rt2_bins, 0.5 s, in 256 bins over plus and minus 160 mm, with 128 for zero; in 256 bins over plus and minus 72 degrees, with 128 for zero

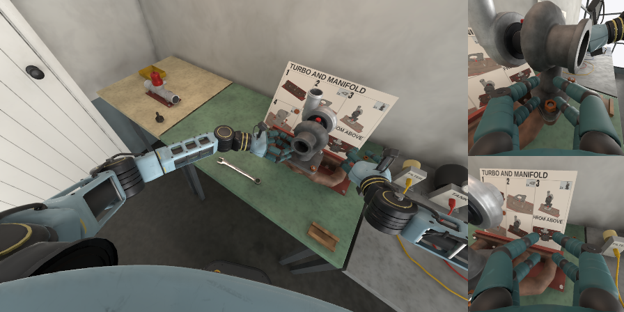R 501 -300 201, 92 -14 -38, -15 -99 0, 18, tips 19 -17 131, 19 17 131, -19 17 131, -19 -17 131. L 519 -94 175, 15 -98 -14, -99 -15 0, 18, tips 19 18 131, 19 -17 131, -19 -17 131, -19 20 131. Base. Head 11 54. Camera 124 13 633, 57 12 -81, 20 -98 0

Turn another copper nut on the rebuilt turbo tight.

0 128 128 128 128 128 128 212 128 128 128 128 128 128 128 128 128 128 128 128 130 141 128 128 128 128 213 128 128 128 128 128 128 128 128 128 128 125 128 128 128 128 128 128
